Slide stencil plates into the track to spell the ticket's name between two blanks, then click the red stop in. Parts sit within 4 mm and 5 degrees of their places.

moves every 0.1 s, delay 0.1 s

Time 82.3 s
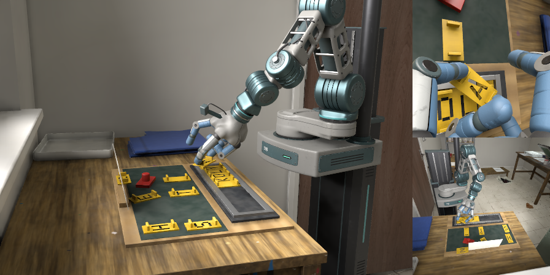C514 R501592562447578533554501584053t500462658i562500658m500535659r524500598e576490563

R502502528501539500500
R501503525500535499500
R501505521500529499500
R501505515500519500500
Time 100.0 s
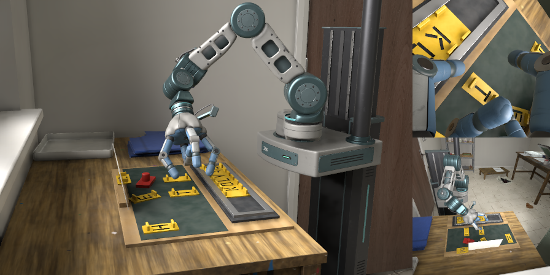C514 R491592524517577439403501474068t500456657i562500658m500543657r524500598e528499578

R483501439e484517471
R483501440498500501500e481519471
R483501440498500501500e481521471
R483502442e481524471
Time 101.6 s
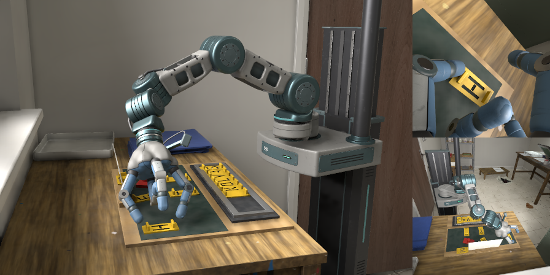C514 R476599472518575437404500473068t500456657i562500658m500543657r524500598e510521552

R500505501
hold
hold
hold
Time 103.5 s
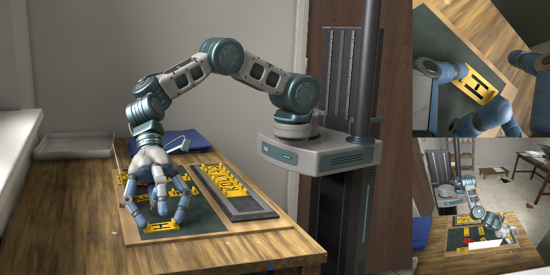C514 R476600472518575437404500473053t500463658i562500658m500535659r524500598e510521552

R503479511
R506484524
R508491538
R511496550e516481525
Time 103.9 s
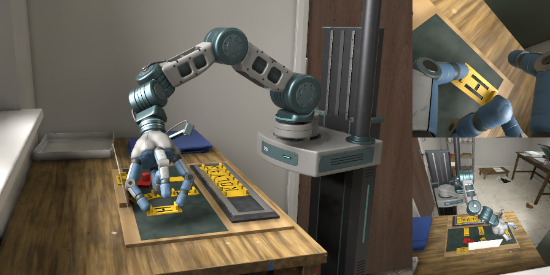C514 R478593479518575436404500473053t500463658i562500658m500535659r524500598e513515556

R513498556
R514499559
R513500559
R513501559501500500500
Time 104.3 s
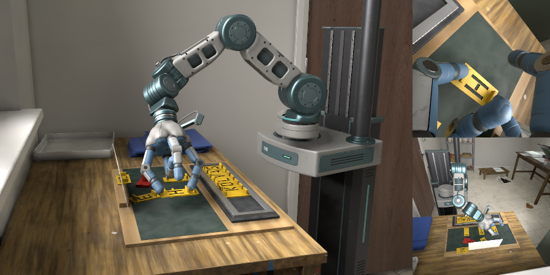C514 R483592503517575436404500473053t500463658i562500658m500535659r524500598e520506567

R514501559
R514500560
R513500560
R513500560500500499500e512496529
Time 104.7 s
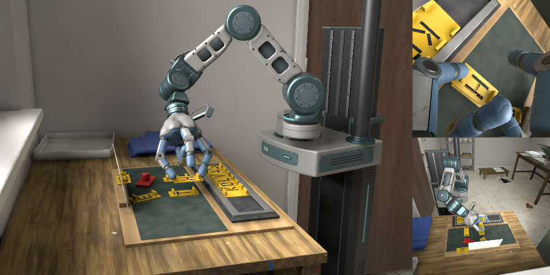C514 R489592528517575436403499474053t500463658i562500658m500535659r524500598e526500580

R513500560e513496528
R514501560
R512501560501500499500
R512501559
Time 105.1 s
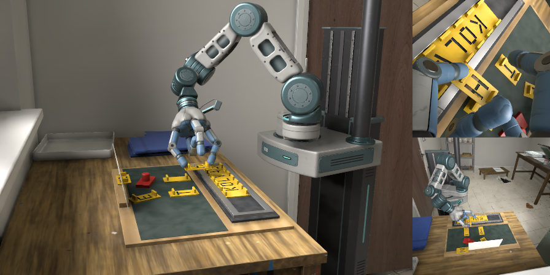C514 R495592553516575436403499474053t500463658i562500658m500535659r524500598e531498591

R513501558
R511504552
R509506543
R506506530
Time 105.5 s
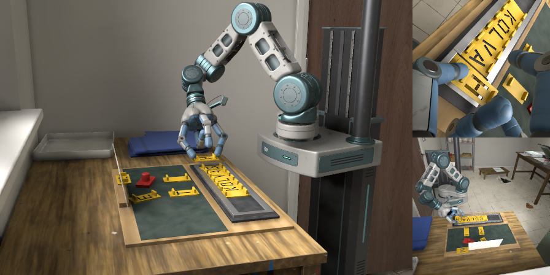C514 R500593575516575436403500475053t500463658i562500658m500535659r524500598e534497602

R504505518
R502507506
R502508497501500500500
R502506491
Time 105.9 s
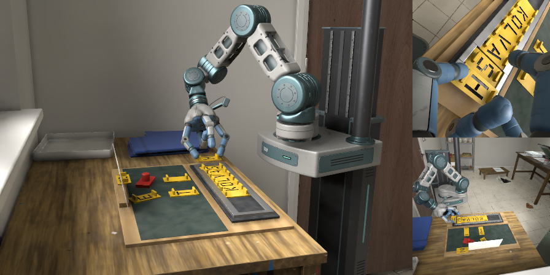C514 R501596581517575436403500475053t500463658i562500658m500535659r524500598e534498606

R503503488
R504501486
R504500484
R504500483
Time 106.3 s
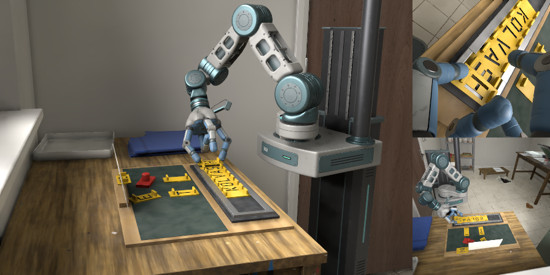C514 R503597576517575436403500475053t500463658i562500658m500535659r524500598e534498604

R504500483e505501493
R504500486
R504500489
hold
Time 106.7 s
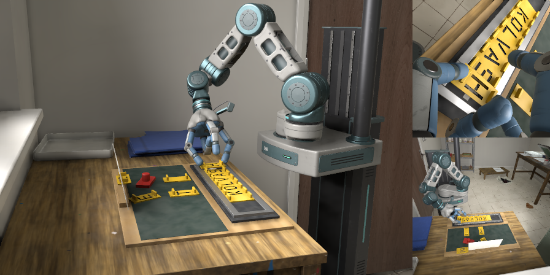C514 R505597570517575437403500475053t500463658i562500658m500535659r524500598e537498601

R500500500
R498500506
R497500510
R498501508
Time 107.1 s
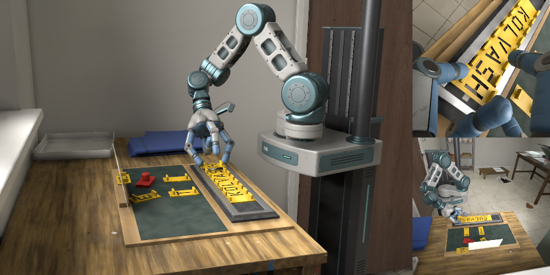C514 R504597570517575436403500475053t500463658i562500658m500535659r524500598e537497600

R499502504
R500503501
R500503500
R500502500
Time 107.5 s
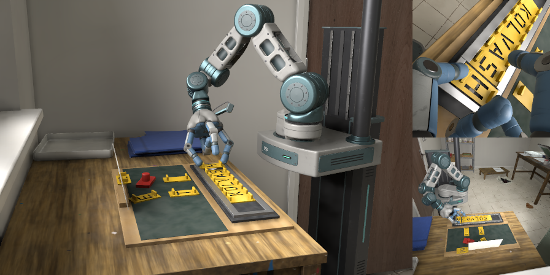C514 R504598572517575436403500475053t500463658i562500658m500535659r524500598e536498602

hold
hold
Rt500494500m500508500
Rt500491500m500513500
Rt500488500
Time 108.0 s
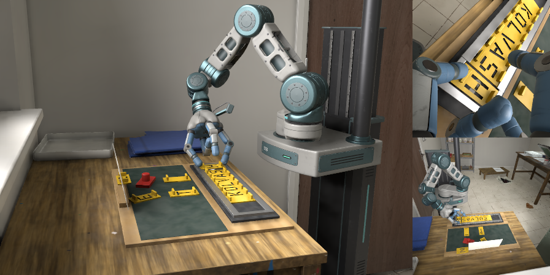C514 R504598572517575436403500475054t500462658i562500658m500535659r524500598e536498602

Rt500494500m500509500
Rt500501500m500501500
Rt500505500m500497499
Rm500496499
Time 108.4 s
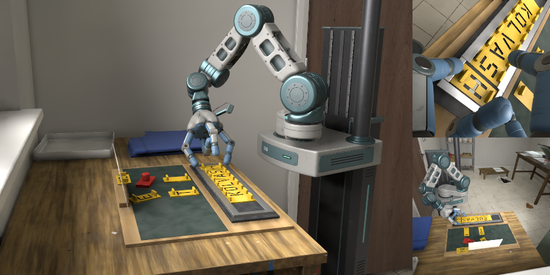C514 R504598572517575436403500475074t500454658i562500658m500547659r524500598e536498602

hold
hold
R500496500
R499492500
R497489498
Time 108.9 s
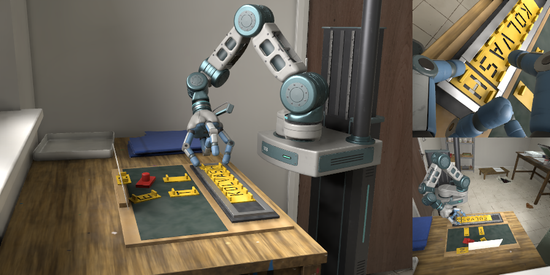C514 R504598572517575436403500475068t500457658i562500658m500544658r524500598e536498602

R493487494
R484490485501500500500
R474494477
R466498470501501501500
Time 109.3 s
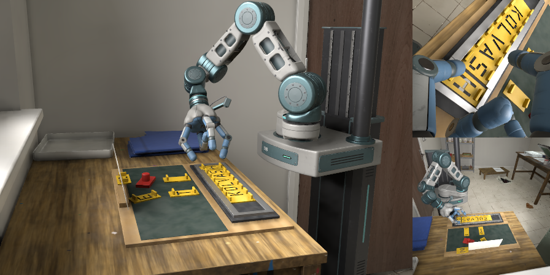C514 R500593569517576437403500475068t500457658i562500658m500544658r524500598e535496599

R462501467501501501500
R466505468501501501500
R471508474501501501500
R479507482
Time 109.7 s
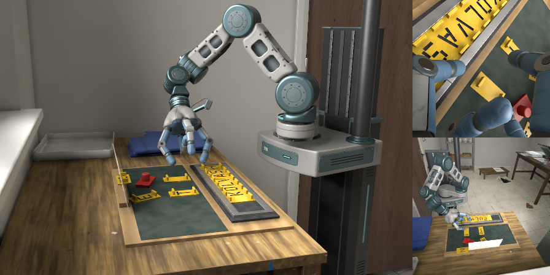C514 R486593556516577439403500475068t500457658i562500658m500544658r524500598e525499594

R487506489
R494504495
R498502499500501500500
R500500500e504502500
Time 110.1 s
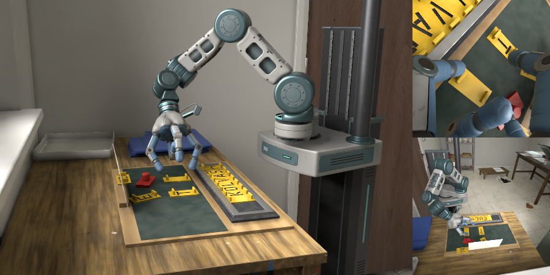C514 R480596550515578439403500476068t500457658i562500658m500544658r524500598e520502592

hold
hold
R500507501
R500513501
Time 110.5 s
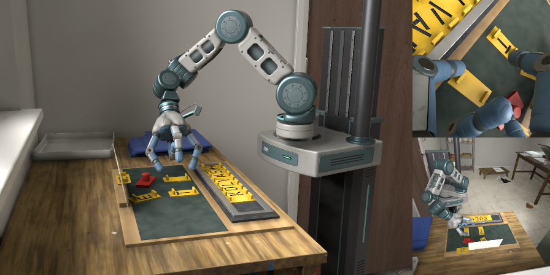C514 R480596550515578439403500476068t500457658i562500658m500544658r524500598e520503592

R500513501
R500509500
hold
hold
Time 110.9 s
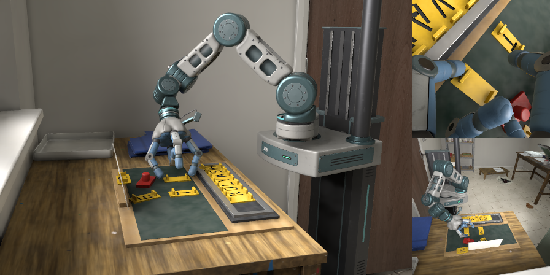C514 R480601551515578439403500476068t500457658i562500658m500544658r524500598e519505592

R500500501
hold
Rt500506500m500489500
hold
hold
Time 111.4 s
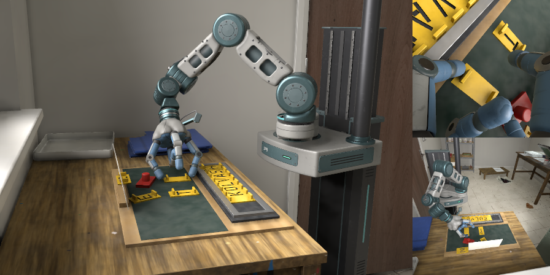C514 R480601551515578439403500476065t500458658i562500658m500542658r524500598e519505592

Rt500503500m500495499
Rt500504499m500492498
Rt500506498m500489497
Rt500508498m500487496
Rt500509497m500484495
Rt500510497m500483494
Rt500511496m500482493
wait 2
R500494500
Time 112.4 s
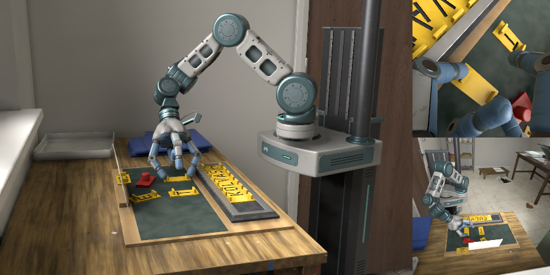C514 R480601551515578439403500476053t500462657i562500658m500535658r524500598e519505592

R500488501
R503482505
R507479510
R515484521
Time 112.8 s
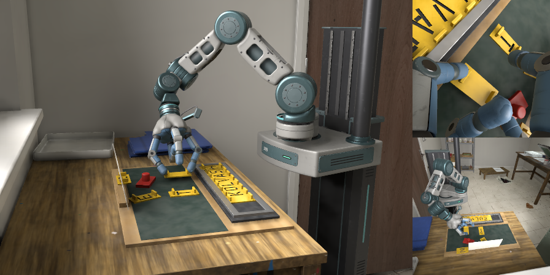C514 R480597552515578439403500476053t500462657i562500658m500535658r524500598e521502592

R523491532500499500500
R530497543
R533500548
R531503545500499499500e520499518
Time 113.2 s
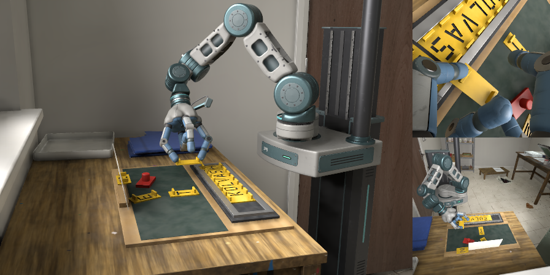C514 R489592564515578439403499476053t500462657i562500658m500535658r524500598e529497597

R526506537
R518507526
R511506516501499500500
R506507505
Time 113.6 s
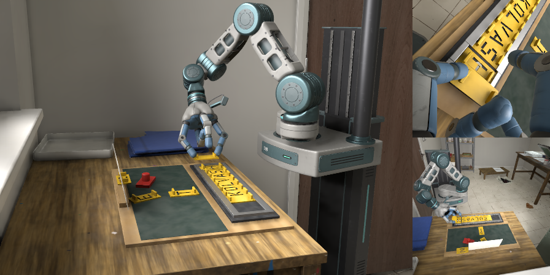C514 R500594580515578439403500476053t500462657i562500658m500535658r524500598e536497603

R504508497
R502506491
R503503488
R503501485
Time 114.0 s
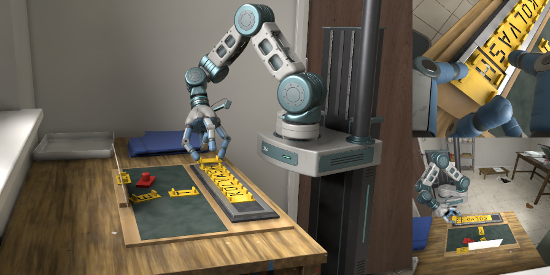C514 R502597580516578439403500475053t500462657i562500658m500535658r524500598e536498603

R504500484
R504500483
R505500483
R504500486
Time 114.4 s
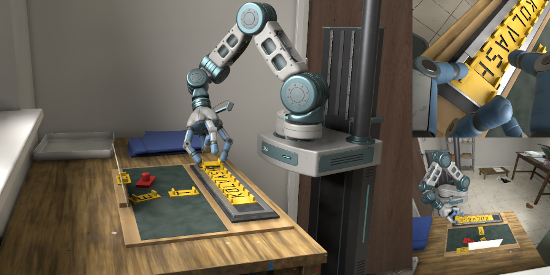C514 R504597573516578440403500475053t500462657i562500658m500535658r524500598e538497600

R503500489
hold
R500500500
R498500507
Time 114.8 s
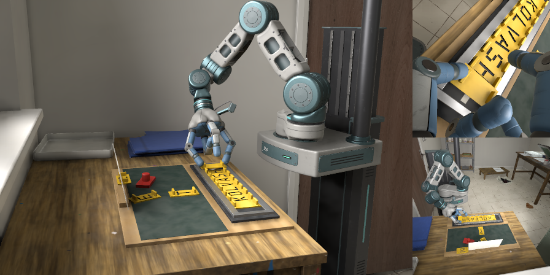C514 R505597568516578440403500475053t500462657i562500658m500535658r524500598e539496598

R497500511
R498501508
R499502503
R500503500
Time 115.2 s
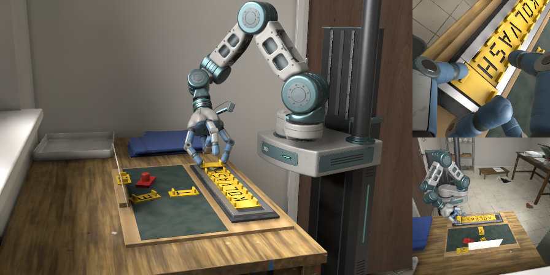C514 R504597571515578439403500475053t500462657i562500658m500535658r524500598e538496599

R500503500
hold
hold
hold
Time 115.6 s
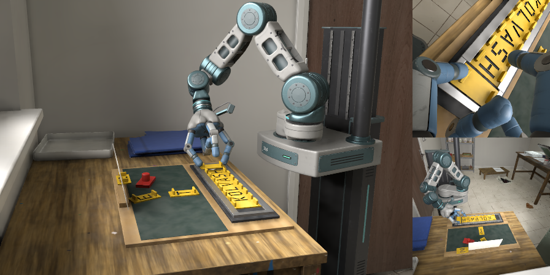C514 R504598572515578439403500475053t500462657i562500658m500535658r524500598e538497600

Rt500492500m500511500
Rt500488500m500512500
Rt500485500m500512500
Rt500494500m500508500
Rt500503500m500501500
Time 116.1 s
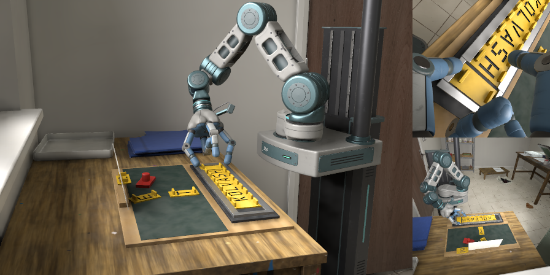C514 R504598571515578440403500475076t500450657i562500658m500545658r524500598e538497599

Rt500507500m500497499
Rt500506500
hold
Rm500499500
